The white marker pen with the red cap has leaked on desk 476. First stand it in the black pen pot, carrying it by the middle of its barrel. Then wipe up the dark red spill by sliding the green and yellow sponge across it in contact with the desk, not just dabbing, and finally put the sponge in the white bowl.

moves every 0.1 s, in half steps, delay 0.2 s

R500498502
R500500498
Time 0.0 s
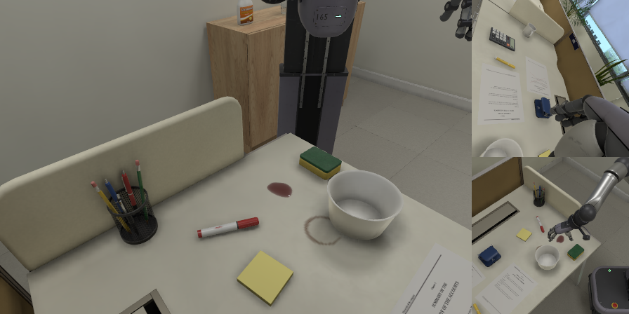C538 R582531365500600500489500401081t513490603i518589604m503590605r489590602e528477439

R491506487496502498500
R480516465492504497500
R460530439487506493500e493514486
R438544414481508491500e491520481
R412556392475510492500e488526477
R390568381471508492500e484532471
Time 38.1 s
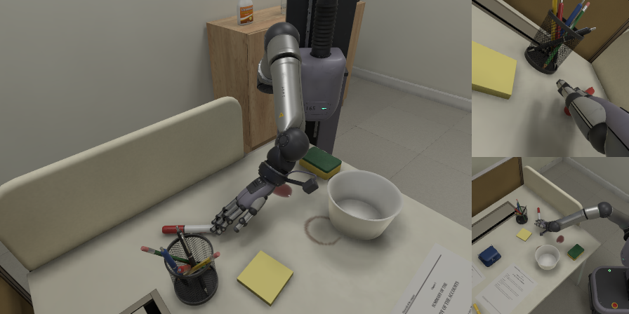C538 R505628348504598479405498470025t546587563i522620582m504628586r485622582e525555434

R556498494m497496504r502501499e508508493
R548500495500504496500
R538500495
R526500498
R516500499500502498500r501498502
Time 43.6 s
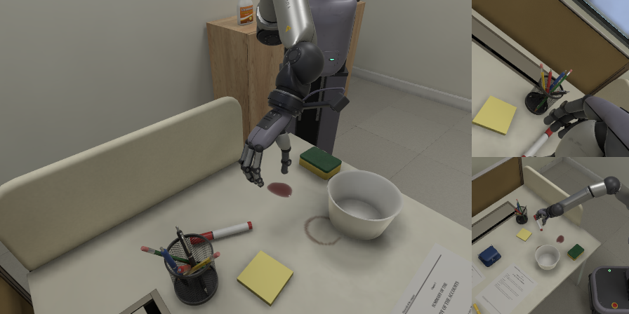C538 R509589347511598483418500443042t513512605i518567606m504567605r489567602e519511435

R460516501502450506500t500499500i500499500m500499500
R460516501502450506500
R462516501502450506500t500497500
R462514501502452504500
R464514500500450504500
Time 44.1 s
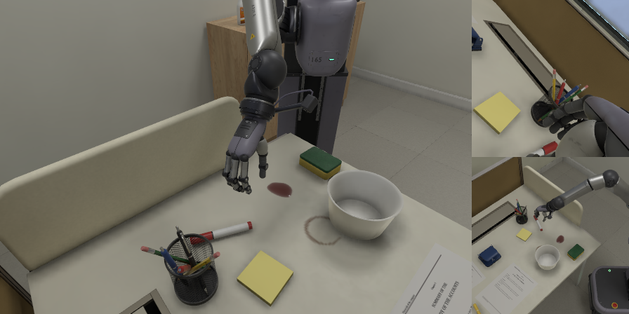C538 R501592347512599489442498418040t513513605i518565606m504566605r489566602e505513437

R462516501500450504500
R464516500500450506500
R464516498500450506500
R466518498502450506500
R466520498502450506500
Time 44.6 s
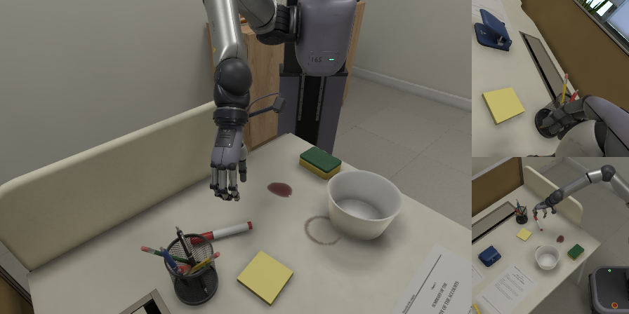C538 R494596347512599494473498404040t513513604i518565606m504566605r489566602e487522440

R468522498500450506500
R470526496500450506500
R478530494500452506500
R487538491500454506500
R495538488500460504500
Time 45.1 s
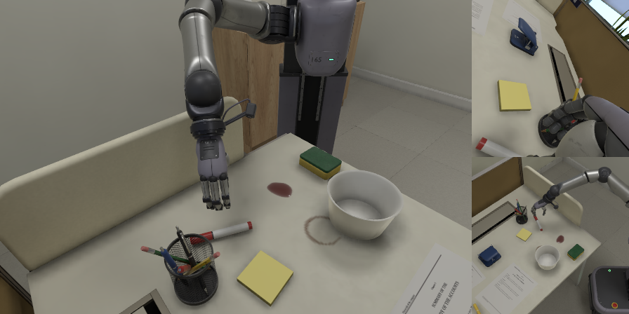C538 R487601346509600499507499400040t513513604i518565606m504566605r489566602e476537441

R501536490500466504500
R504524494500476502500
R504514498
hold
hold
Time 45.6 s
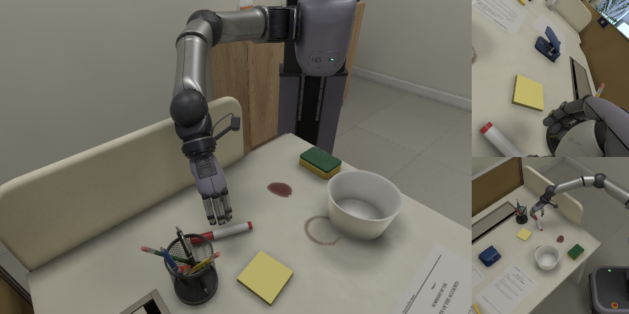C538 R486607344507600502529500404040t513513604i518565606m504566605r489566602e476547437

hold
hold
hold
Re512480493
Re519468491
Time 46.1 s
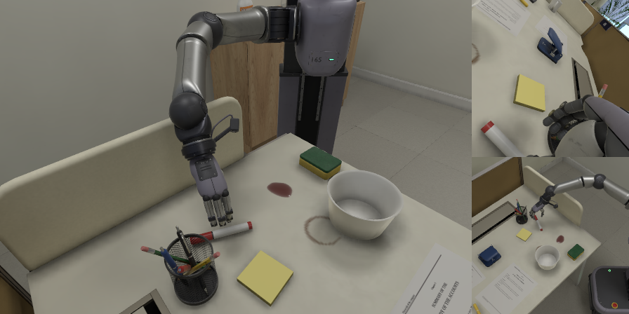C538 R486608344507600502529500404040t513513604i518565606m504566605r489566602e476547437

R502496500e527460486
Re529462486
Re531464488
Re533468486
Re535470486
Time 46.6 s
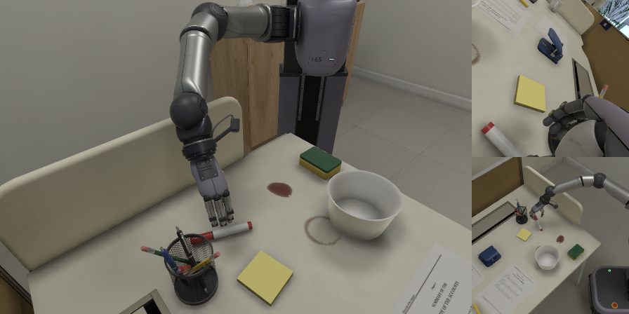C538 R487608344507600502530500404040t513513604i518565606m504566605r489566602e481540435

Re539472483
Re539476483
Re539480483
Re541482483
hold
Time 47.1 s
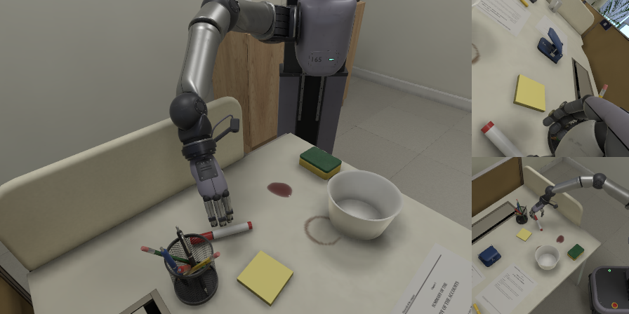C538 R486608344507600502529500404040t513513604i518565606m504566605r489566602e489535432

hold
hold
hold
R502498502
hold
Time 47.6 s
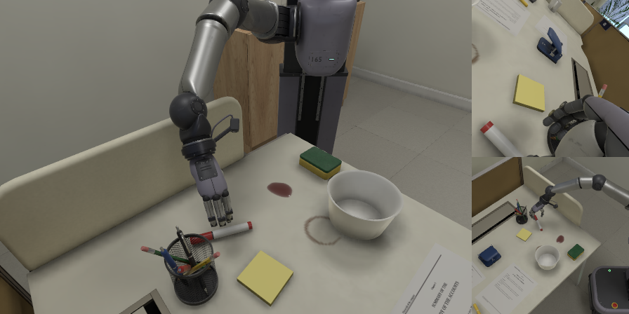C538 R486608344507600502529500404040t513513604i518565606m504566605r489566602e492534430

hold
R502500502
R502508504502500500500e512502493
R505520508504500500500e521506487
R505534510506500500500e533512480
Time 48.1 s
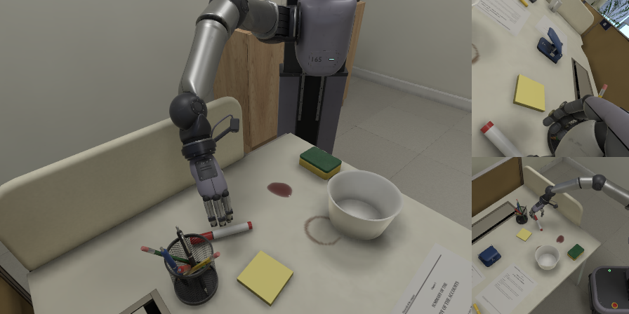C538 R486608344507600502529500404040t513513604i518565606m504566605r489566602e492534430

R505540510e538518473
R502540506e544520475
R502532500498502500500e544522475
R502522496496500502500e541520479
R502512494494500502500e531516484
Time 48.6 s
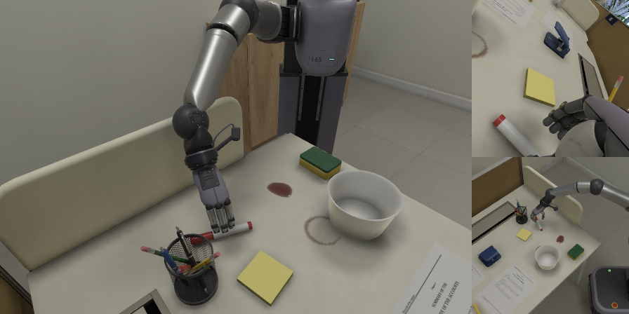C538 R487615345508600505529502404040t513513604i518565606m504566605r489566602e500537425

Re519508491
hold
hold
hold
hold
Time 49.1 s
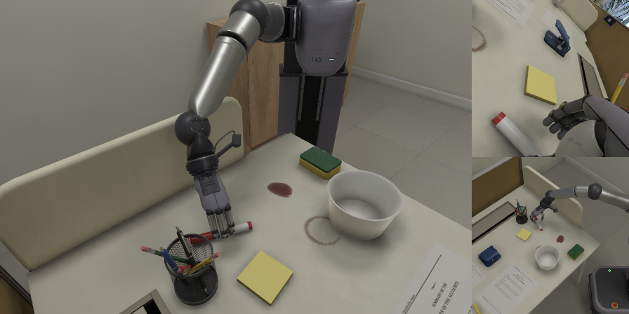C538 R487617344507600502529500404040t513513604i518565606m504566605r489566602e504539423

R502514502t500502500i500499500r500498500
R502528502500502500500t500509499i500495499m500497499r500495500
R500536502t500504500i500496500m500496500r500497500
R500534502t501511498i500493499m500496499r500497500
R500530502t502525492i500485496m500492498
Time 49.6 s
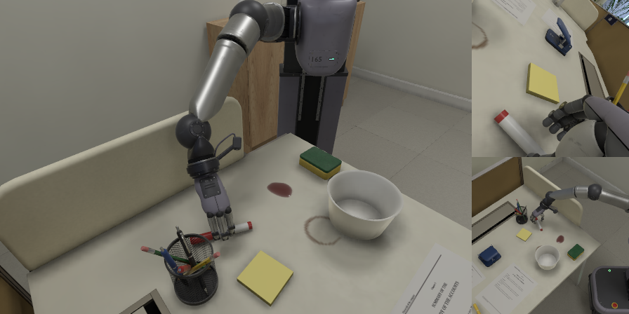C538 R487620345507600502529500404034t513517604i518562605m504564605r489563602e504540423

R502526502t500503500i500498500m500499500
R502518502t499491502i500505501m500500501
R502512502t499483504i500509502
Ri500505501
Rt500497500i500501500
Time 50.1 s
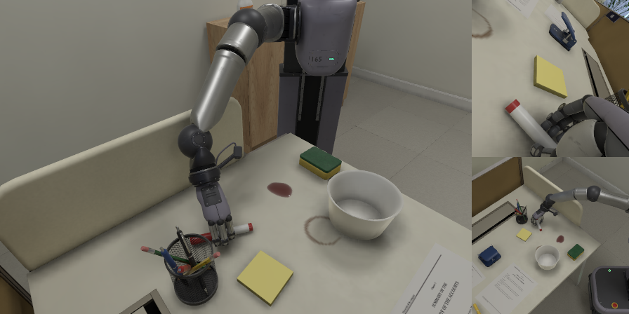C538 R487626345507600502528500404027t513521604i518560605m504560605r489561602e503544422

Rm500502501
hold
Rt500505500i500496500m500496501r500495500
hold
Ri500496500m500495500r500494500
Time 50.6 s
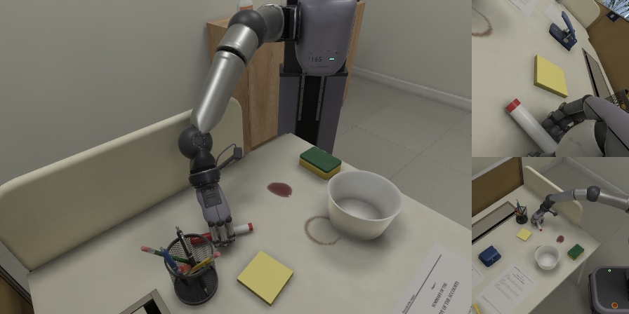C538 R487626344507600502528500404029t513518604i518560605m504559605r489560602e502544422

Rt500504500i500495500m500495500r500494500
Rt500504500m500495500r500494500
Rt500504500i500495500m500495500r500494500
Rt500504500i500495500m500495500r500494500
Rt500499500i500495500m500495500r500494500
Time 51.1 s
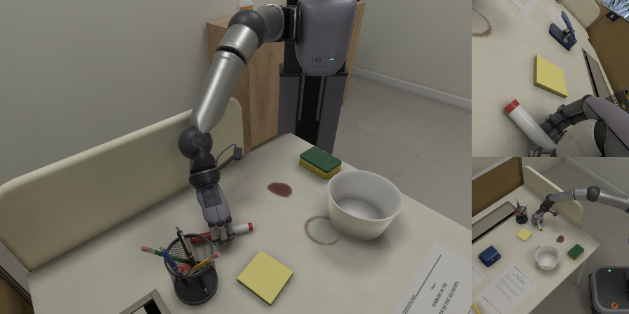C538 R487626344507600502528500404016t513524604i518554605m504553605r489552602e502544422

Rt500503499i500499499m499500500r500499499
Rt500511497i500497498m500500499r501498499
Rt501518495i500494498m500499499
Rt501518494i499492497m500498499
R502484502i499491497m500496499
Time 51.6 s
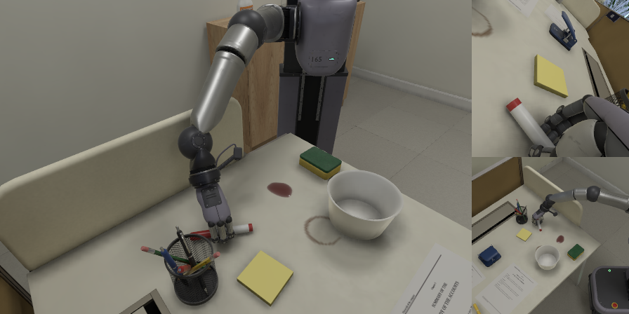C538 R487626345507600502528500404012t513526604i518551605m504550604r490548602e502545422

R502460500500500502500i499490497r500497499
R504432498497498508500
R506414494489494517500t500515495
R509410491484492527500
R509414489480490535500e537426517
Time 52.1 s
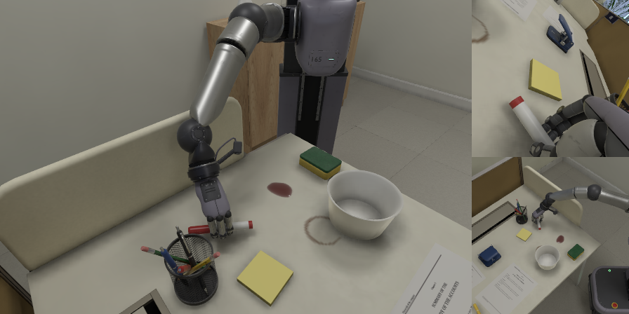C538 R487618344503600500529499404011t514527604i517552605m503550605r489548602e504538424

R511420487479488542500
R509426487479486544500
R511430487477486544500
R511434487477486544500
R509438487477488542500
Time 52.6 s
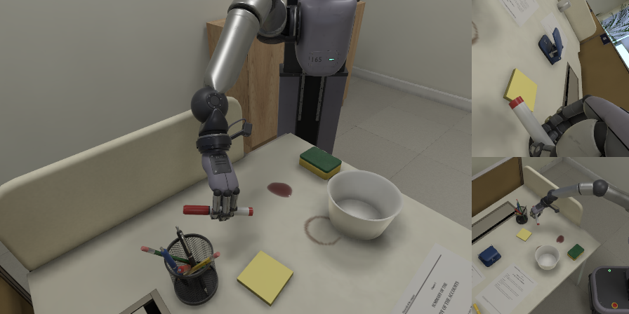C538 R487603341478596485538495408011t514527604i517552605m503550605r489548602e510525428

R509442485477488542500t499515495i500489496
R509448485477488542500
R509454485477486544500
R509460487479486544500
R509462487477486544500
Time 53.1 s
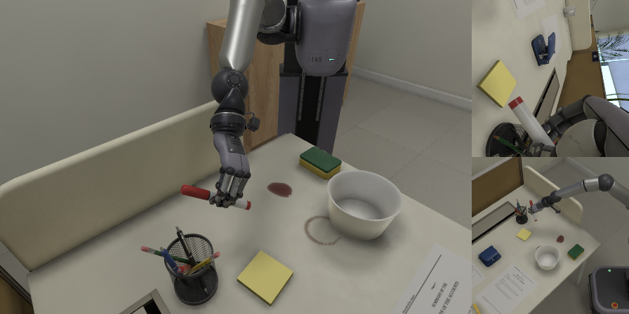C538 R488592337453582468548493412012t514527604i517551605m503550605r489548602e507517433

R509466485477486542500e425522519
R509472485475486542500
R507478483475488542500
R507482483475488544500
R507486483475488544500
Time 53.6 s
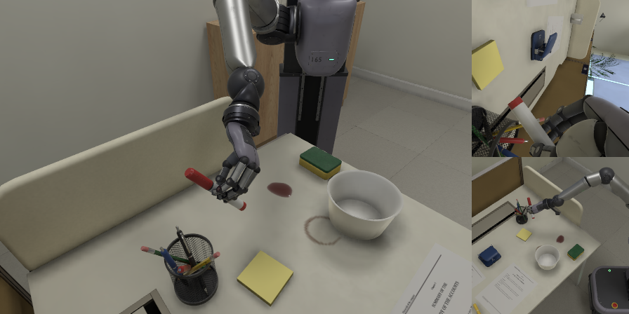C538 R489585333436560451558495418012t514527604i517551605m503550605r489548602e493521437

R507490483477486544500t498516494
R501492480477486542500
R496494476477486542500
R488498471477486540500
R479502463480488535500
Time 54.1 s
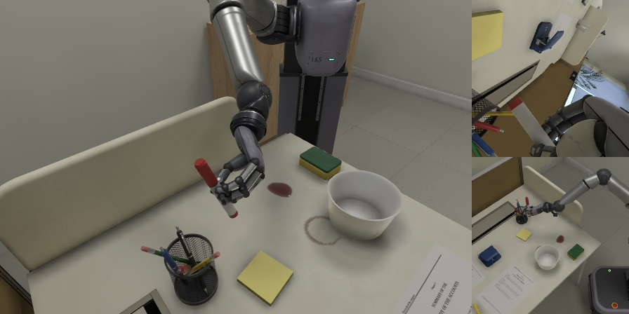C538 R488582329428530438565501424012t513526604i517551605m503550605r489548603e490526435

R467508458484490529500
R459510455488494523500
R463510462491496515500
hold
hold
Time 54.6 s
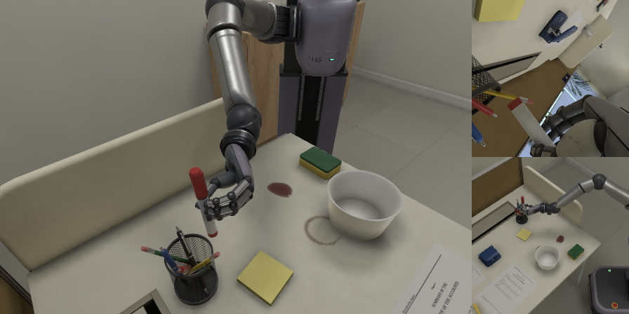C538 R482583320428509432569506428012t513526604i517551605m503550605r489548603e490536430

R500498500
hold
hold
R500504500502508504500e510504493
R502510500505516508500
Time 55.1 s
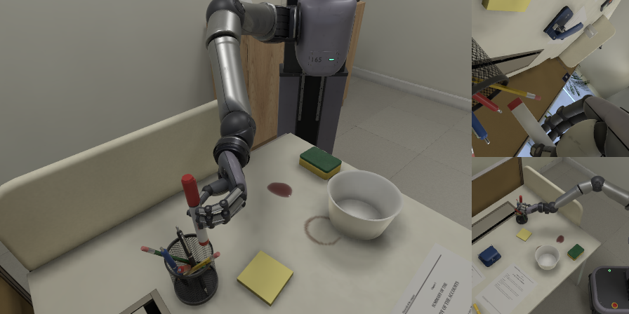C538 R481584319428507431569506428012t513526604i517551605m503550605r489548603e490538430

R502516498507522512500
R502520498507524512500
R502526500505520508500
R502534502
R502540502500506502500
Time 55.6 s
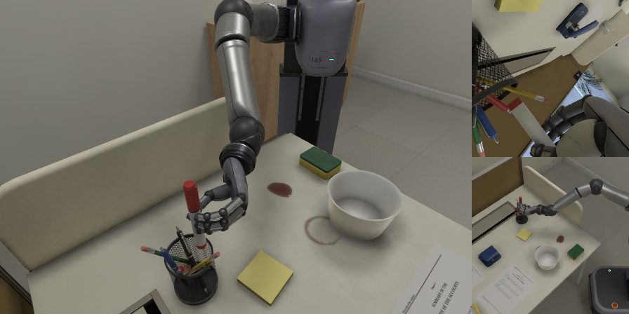C538 R480587319420505441559513421012t513526604i517551605m503550605r489548603e497539426

R502544502
R502542502
R502538502
R502532502
R502530502t499512497i500493498m500497499
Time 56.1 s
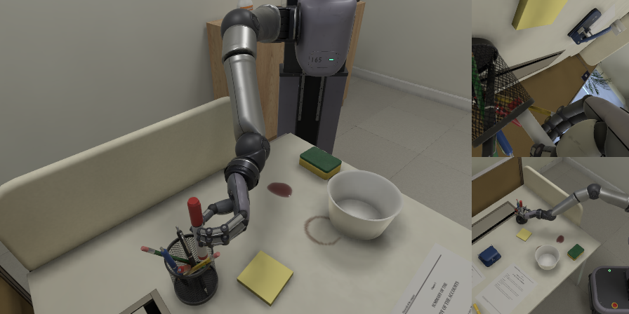C538 R480595319418505443557513419012t513526604i517551605m503550605r489548603e499545424

Rt500504499i500498499m500499499r500499500
R502510502t500499500i500501500m500501500r500501500
Rt500498500i500502500m500502500r500502500
Rt500497500i500503500m500504500r500504500
Ri500503500
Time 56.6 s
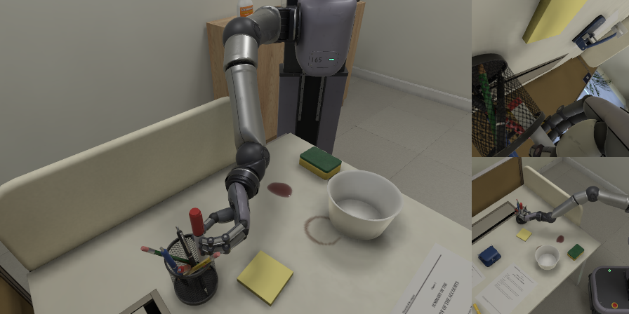C538 R480600319418505443557513419014t513525604i518552605m503551605r489549603e499548423

Rm500504500r500504500
Rr500505500
hold
hold
Rr500501499
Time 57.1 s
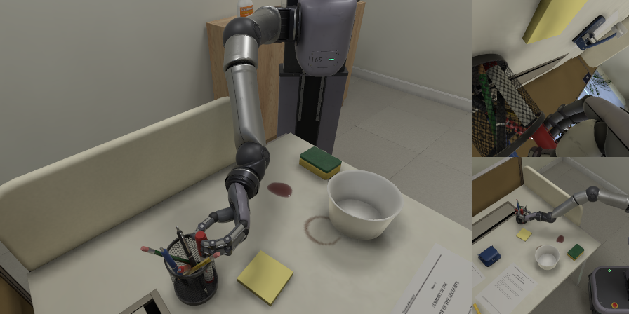C538 R480600319418505443557513419021t513522604i518556605m503556605r489556603e499548423

hold
hold
hold
R515496511t500498500i500503500m500503500r500503500
R525494518t500496500i500505500m500505500r500504500e494484504
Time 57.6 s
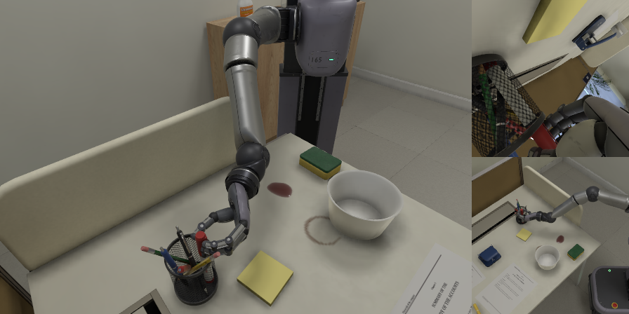C538 R480600319418505443557513419021t513522604i518556605m503556605r489557602e499548423

R538492525500502498500t500488500i500513500m500512500r500512500
R542494529502504496500t500481500i500519500m500519500r501515501
R546498533503506490500t500475500i500524500m500523501r500522501
R550500535503508486500t500478499i500520499m500522500r500520500
R548502533503508482500t500486498i500512498
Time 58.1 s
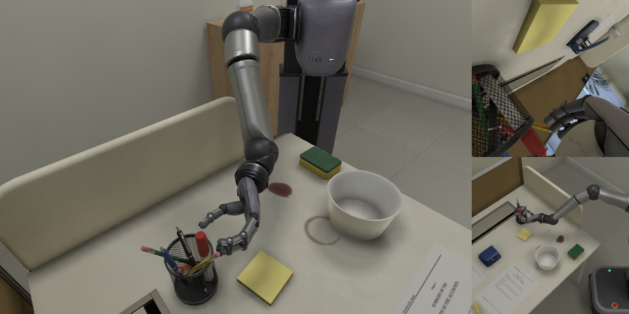C538 R486599323417507444556513418060t513503605i518577606m503576606r490574603e499544424

R542500527503508484500r500508499
R527500518i500502499
hold
Ri500501500r500501500
hold
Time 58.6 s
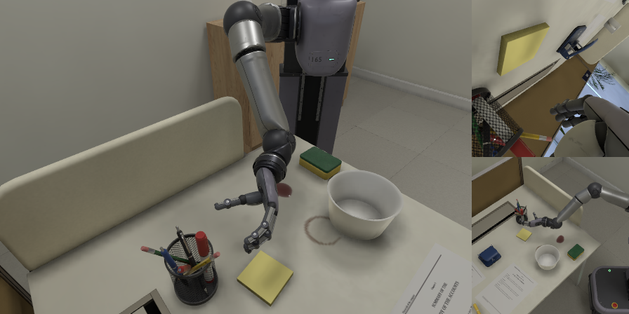C538 R493600328416515448554509416081t513490603i518589604m503590605r489589602e500540424

hold
R502498502
R502508504502500498500
R500528506506502494500e518504493
R497552508511504489500e535506488
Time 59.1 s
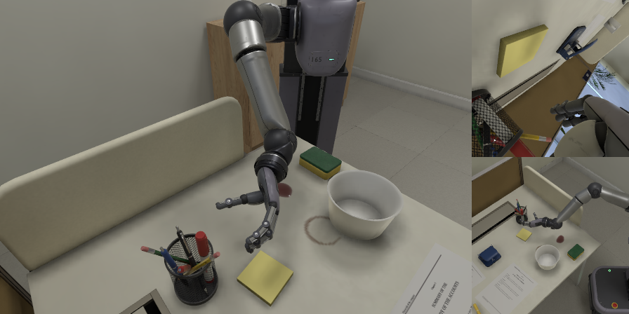C538 R493600328416516448553509416081t513489603i518589604m503590605r489590602e500540424

R491570509517508485500e559508480
R485572509517510481500e577508479
R482560505515514479500e589510480
R484538497506516478500e595514483
R491510489500518476500e595514487
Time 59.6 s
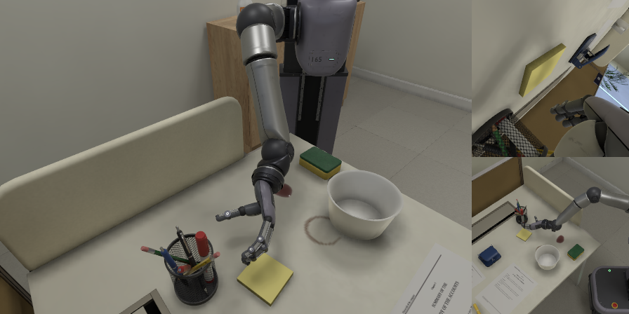C538 R491613330416529454550512414081t513489603i518589604m503590605r489590602e511542421

R503488480494516476500e592512494
R512472477491512479500e578510497
R517468479491508485500e562506502
R515474485493506490500e540506501
Re522504500
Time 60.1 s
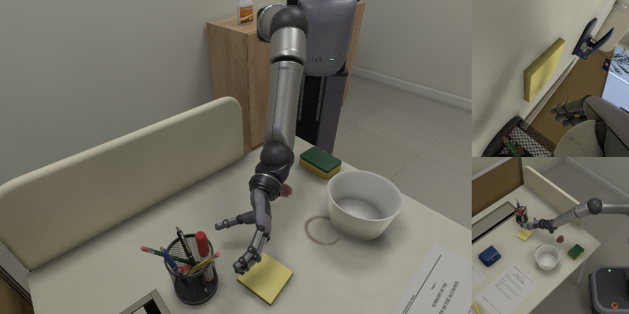C538 R491613326417541462543502410081t513489603i518589604m503590605r489590602e528544419

hold
hold
hold
hold
hold
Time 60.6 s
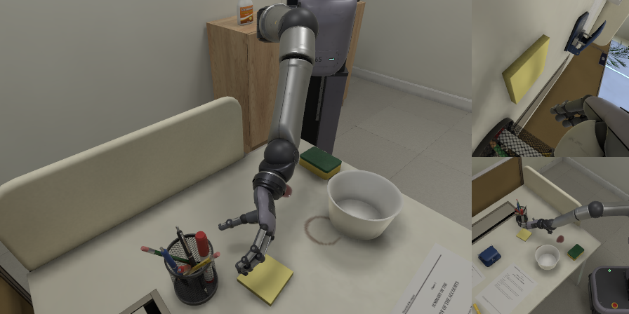C538 R492612325418542462542500409081t513489603i518589604m503590605r489590602e531545419

hold
hold
R500498502
hold
hold
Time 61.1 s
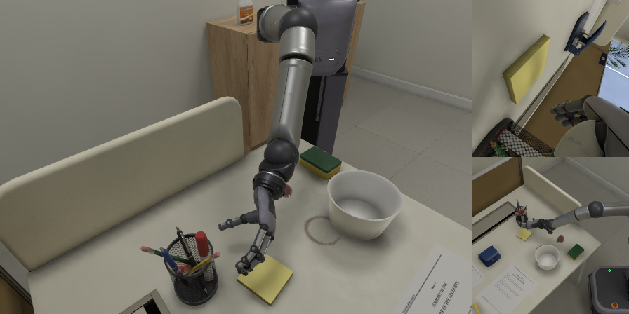C538 R492612325417542462542500409081t513489603i518589604m503590605r489590602e531545419

R484510495
R467520486
R455524481500498498500
R452520479
R455510481
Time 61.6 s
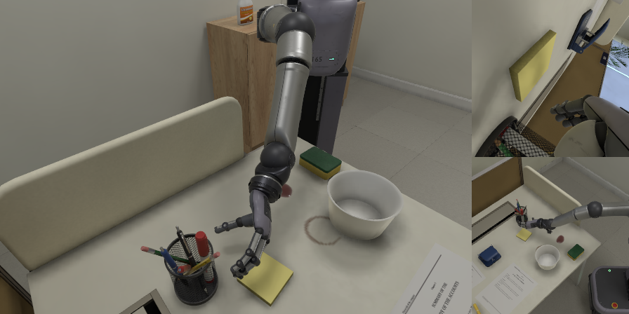C538 R488614324418542462542500409081t513489603i518589604m503590605r489590602e528548419

R457504481498500500500
R459502481
R461500483
R471498488
hold
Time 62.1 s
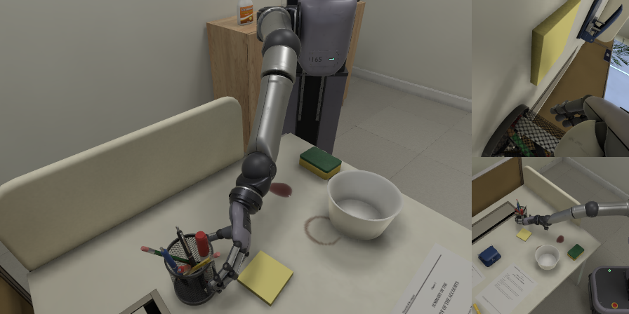C538 R479616319418543462542500409081t513489603i518589604m503590605r489590602e521556418

hold
hold
hold
Rt500510501i500492501m500492500r500492500
Ri500488501m500488500r500488500
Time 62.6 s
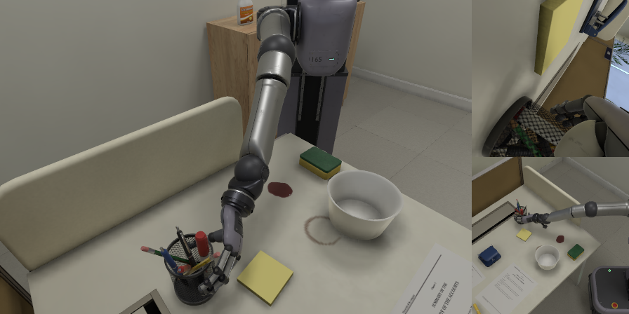C538 R477616319418543462542499409081t513489603i518589604m503590605r489590602e519558418

Ri500488501m500488500r500489500
Rt500502500i499500500m501500500r500501500
Rt500509501i500500501m500501500r500499500
Rt500515502i500496501m500499500
Rt500518501i500492501m500496500r500498500
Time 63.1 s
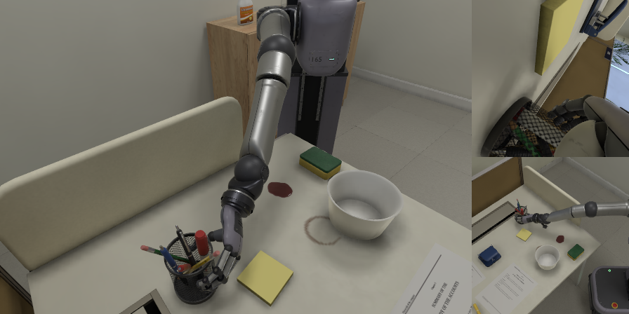C538 R477616319418543462542500409074t513496604i517582605m503583605r489583602e519558418

Ri500491501m500495500r500497501
R500492502
R500482502t500516501
R493476509500504500500
R481478517500512500500t499516501r501498500
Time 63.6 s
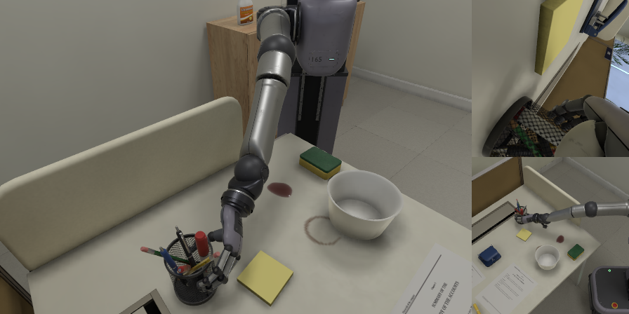C538 R477616319418543462542500409071t514498604i518581606m503583605r489583602e519557418

R468484528500518500500
R456490537500526502500
R451494543500530500500
R447494546500532502500
R445496548500532500500
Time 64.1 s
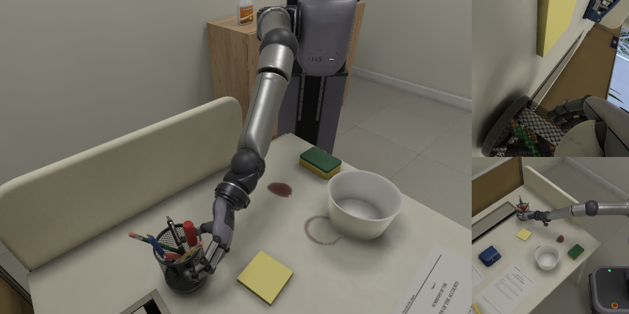C538 R470613324414543472531500405071t514498605i518581606m503583605r490583602e521554418

R445496548500532500500
R443498548500532500500
R443498548500532502500
R443498548500532502500
R443496548500532502500
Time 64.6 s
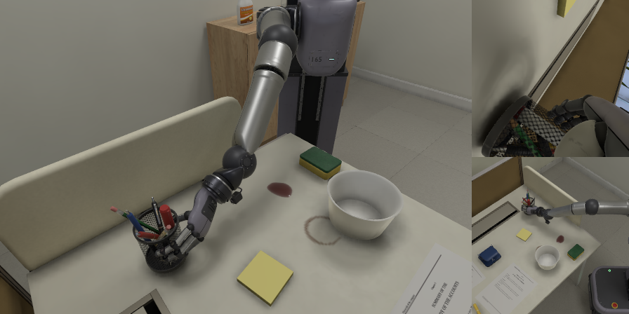C538 R459613333410543492509500400071t514498605i518581606m503583605r490583602e519552418

R445496546500532500500
R449496544500530500500t498516501r500497500
R456500537500526500500
R468504528500520500500
R481510519
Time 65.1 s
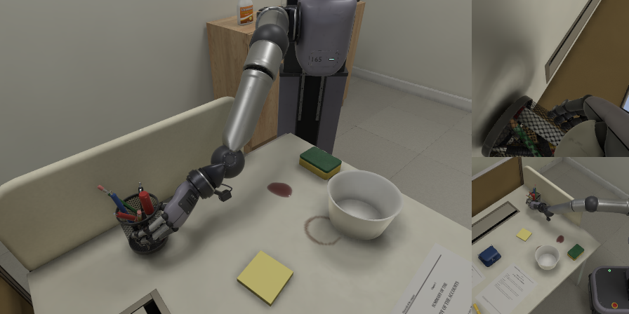C538 R447613343410543511488500401071t514498605i518581606m503583605r490583602e514552419

R491514511500506502500
R496514506
hold
R502502502
hold
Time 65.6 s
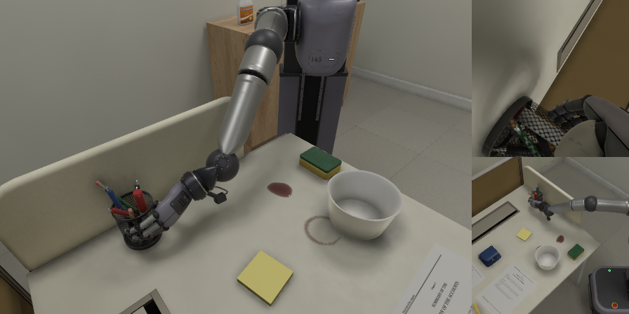C538 R445616345411542516483500402071t513498605i518581606m503583605r490583602e512555419

hold
hold
hold
Rt499508501i500496501m500497501r500498500
Rt501500500i501500500m501500500r501500500
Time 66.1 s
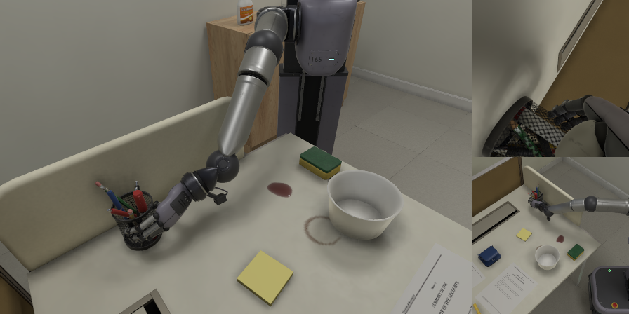C538 R445616345411542516483500402071t512498605i518581606m503583605r490583602e512555419

Rt500499500i500501500m500502500r500502500
Rt500497500i500503500m500503500r500503500
Rt500497500i500504500m500504500r500504500
Rt500494499i500505499m500505500r500506500
Ri500504499r500504500
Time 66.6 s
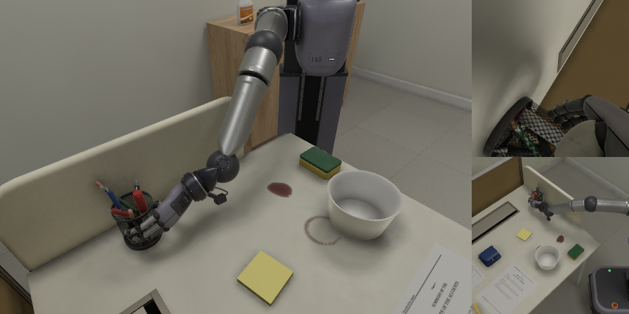C538 R445617345411542516483500402079t512494604i518585605m503586605r490586602e512555419

hold
hold
hold
Rt500499500
hold
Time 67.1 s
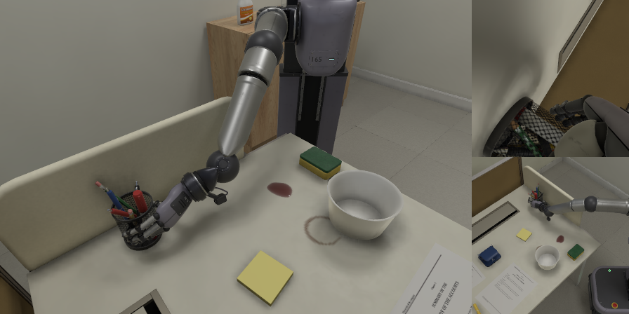C538 R445617345411542516483500402081t512490603i518589604m503589605r490590602e512555419

hold
hold
hold
R524496496
R546494493
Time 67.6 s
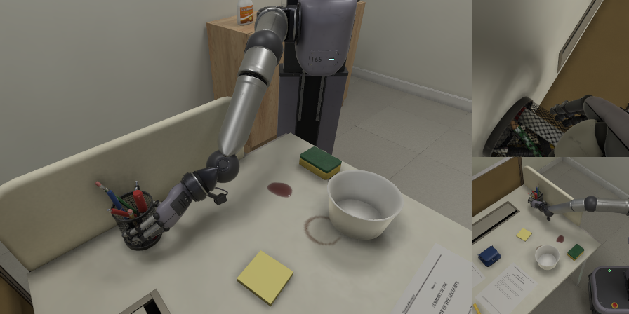C538 R445617345411542516483500402081t512489603i518589604m503589605r490590602e512555419

R567492489
R580488491
R592480496498502496500
R605472507495506492500
R614462528491510487500e573426509
